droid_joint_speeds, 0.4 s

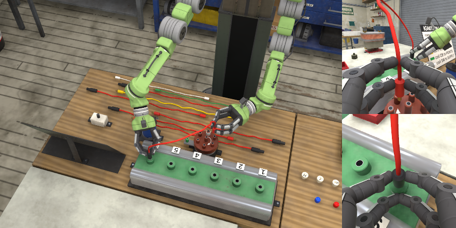R joints 12 40 23 20 55 -60 48, 798 -220 942, 64 37 -68, 50 -87 0, 11, tips 19 -13 144, 18 13 144, -18 4 144, -18 -4 145. L joints -4 -6 24 70 104 -43 8, 641 13 998, 76 -65 1, -65 -76 0, 2, tips 18 9 145, 18 -9 145, -18 -11 146, -18 14 146. Torso joints 771. Base. Camera 1549 134 2252, -58 -20 -79, -29 96 -2

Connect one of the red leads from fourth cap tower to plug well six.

[0.01, 0.11, -0.24, -0.03, 0.05, 0.14, -0.19, 1.00, 0.000, 0.000, 0.000, 0.000, 0.000, 0.000, 0.000, 0.000, 0.000, 0.000, 0.000, 0.000, 0.00, 0.01, 0.00, -0.01, 0.00, 0.00, 0.00, 1.00, 0.000, -0.002, 0.000, 0.000, 0.000, 0.000, 0.000, 0.000, 0.000, 0.000, -0.002, 0.000, -0.001, 0.000, 0.000, 0.000]
